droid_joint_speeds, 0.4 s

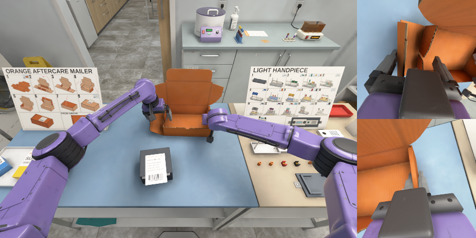R joints 77 38 83 92 -123 -69 94, 650 -156 31, 66 -3 -75, -4 -100 0, 13. L joints 72 21 108 63 -78 -94 64, 642 92 50, 13 -20 -97, -7 -98 19, 94. Torso joints 776. Base. Head 0 49. Camera 126 1 629, 66 0 -75, 0 -100 0

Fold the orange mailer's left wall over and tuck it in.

[0.00, 0.00, 0.00, 0.00, 0.00, 0.00, 0.00, 0.91, -0.09, 0.11, 0.20, 0.25, -0.03, 0.18, -0.07, 0.00, 0.001, 0.000, 0.000, -0.002, 0.00, 0.00]
